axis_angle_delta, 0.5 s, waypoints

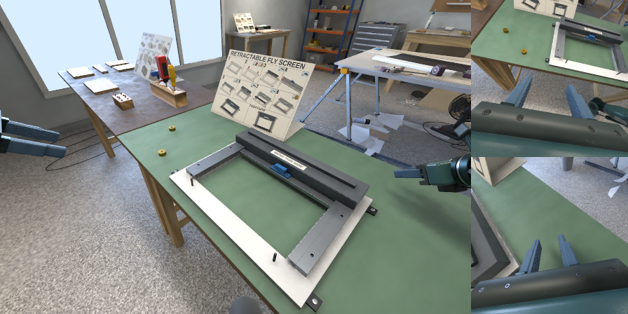R 542 -440 80, 70 18 -69, 26 -97 1, 32. L 432 373 226, 55 -54 -64, -70 -71 0, 64. Base. Head 2 38. Camera 116 3 448, 79 3 -61, 4 -100 0

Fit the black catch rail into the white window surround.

right position: 0.0 0.0 0.0; rotation: -0.15 0.12 0.98 0.7
left position: 0.0 0.0 0.0; rotation: 0.86 0.18 0.47 0.2
base: 0.4 2.6 -2.2
